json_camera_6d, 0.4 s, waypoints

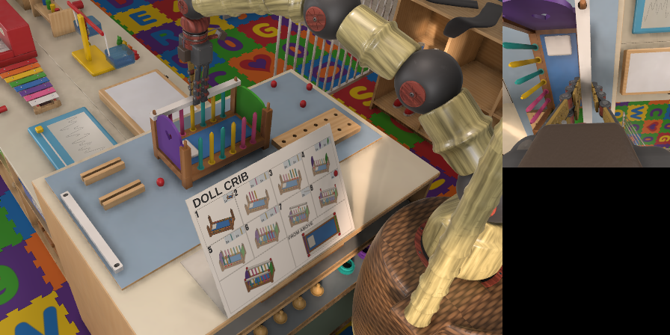R -155 -208 1431, -6 71 70, -62 -58 53, 21. Base. Camera 1037, 5 -71 -70
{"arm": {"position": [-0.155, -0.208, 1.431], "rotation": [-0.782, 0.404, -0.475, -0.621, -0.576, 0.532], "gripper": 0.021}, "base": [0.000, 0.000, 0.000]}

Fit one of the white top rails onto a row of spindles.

{"arm": {"position": [-0.155, -0.208, 1.432], "rotation": [-0.782, 0.404, -0.475, -0.621, -0.576, 0.532], "gripper": 0.037}, "base": [0.000, 0.000, 0.000]}
